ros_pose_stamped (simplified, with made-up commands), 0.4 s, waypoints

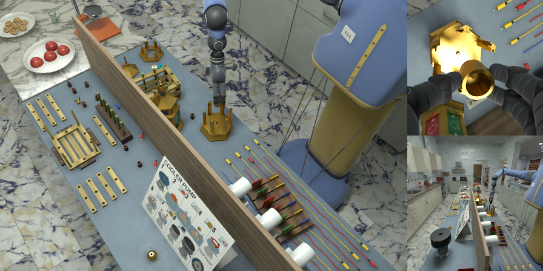R 601 -269 1040, 11 25 -96, 43 86 27, 31, tips 0 -27 176, 15 26 178, -15 25 178. Base. Camera 1185 537 2202, -30 -47 -83, -85 53 0
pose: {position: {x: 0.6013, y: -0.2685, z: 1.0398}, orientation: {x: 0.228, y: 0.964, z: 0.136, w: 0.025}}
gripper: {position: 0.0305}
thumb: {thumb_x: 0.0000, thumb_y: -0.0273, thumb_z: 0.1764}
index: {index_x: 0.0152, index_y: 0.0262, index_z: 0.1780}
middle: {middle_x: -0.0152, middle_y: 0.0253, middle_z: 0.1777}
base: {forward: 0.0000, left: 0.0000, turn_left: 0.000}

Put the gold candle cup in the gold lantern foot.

pose: {position: {x: 0.6006, y: -0.2710, z: 0.9468}, orientation: {x: 0.232, y: 0.962, z: 0.140, w: 0.026}}
gripper: {position: 0.0156}
thumb: {thumb_x: 0.0000, thumb_y: -0.0180, thumb_z: 0.1739}
index: {index_x: 0.0152, index_y: 0.0183, index_z: 0.1760}
middle: {middle_x: -0.0152, middle_y: 0.0185, middle_z: 0.1758}
